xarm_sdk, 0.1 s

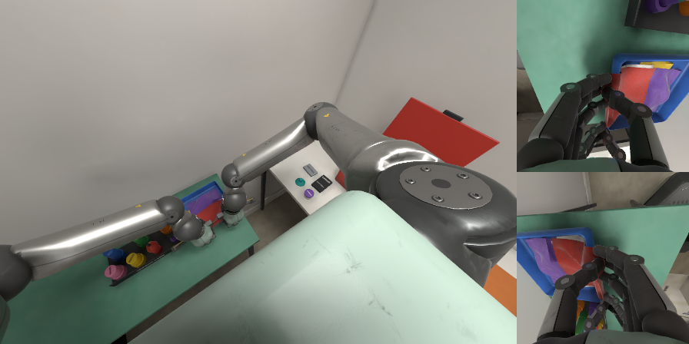R 420 -103 65, 21 9 -97, -98 0 -21, 0, tips 0 -7 145, 23 -4 144, 0 8 149, -23 -3 145. L 414 10 63, 20 -8 -98, 98 4 20, 0, tips 0 8 145, 23 3 145, 0 -8 149, -23 4 145. Base. Camera 116 -41 805, 48 -32 -82, -55 -83 0
right.set_servo_cartesian([419.9, -102.5, 65.2, -168.0, 5.2, -89.1])
right.set_gripper_position(0)
right.move_thumb(0.0, -7.1, 145.3)
right.move_index(23.0, -4.3, 144.4)
right.move_middle(0.0, 7.9, 148.8)
right.move_ring(-23.0, -2.7, 145.3)
left.set_servo_cartesian([414.4, 9.8, 63.2, 168.6, 4.9, 91.1])
left.set_gripper_position(0)
left.move_thumb(0.0, 7.7, 144.8)
left.move_index(23.0, 2.9, 144.8)
left.move_middle(0.0, -7.7, 148.8)
left.move_ring(-23.0, 3.7, 145.0)
base.move(0.0, 0.0, 0.0)

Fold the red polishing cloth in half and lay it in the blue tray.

right.set_servo_cartesian([420.0, -102.4, 64.4, -167.8, 5.2, -89.1])
right.move_thumb(0.0, 3.4, 140.2)
right.move_index(23.0, -4.0, 144.5)
right.move_middle(0.0, -2.7, 144.6)
right.move_ring(-23.0, -3.6, 144.9)
left.set_servo_cartesian([414.0, 9.4, 61.7, 168.5, 5.1, 91.1])
left.move_thumb(0.0, 0.2, 141.4)
left.move_index(23.0, 3.0, 144.8)
left.move_middle(0.0, 2.4, 144.4)
left.move_ring(-23.0, 4.1, 145.1)
base.move(0.0, 0.1, 0.0)
